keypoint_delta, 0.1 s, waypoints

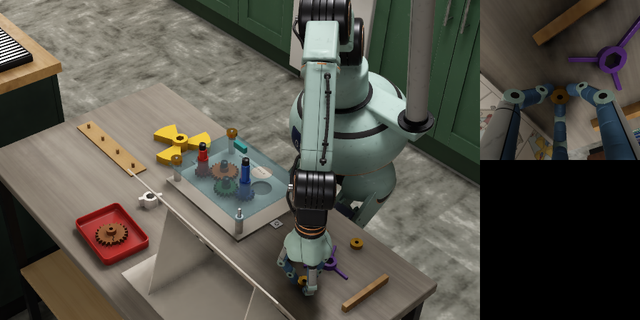R 153 1105 986, 0 100 1, 94 0 -35, 22, tips 0 -19 146, 16 10 146, -16 10 146. Base. Camera 1115, 1 63 78, 100 -2 0

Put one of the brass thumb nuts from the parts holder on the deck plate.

R434453575512499477487499519t500511495i487492493m513493493 B500501500
